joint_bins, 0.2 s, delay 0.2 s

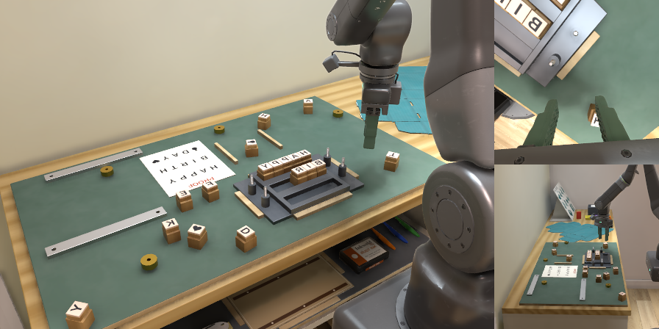R joints 17 32 104 1 45 -63, 424 -175 99, 0 1 -100, 72 -69 -1, 42. Torso joints 482. Base. Camera -143 423 528, 74 -42 -52, -51 -86 -3

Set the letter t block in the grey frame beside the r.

135 135 125 128 125 130 98 128 128 128 128
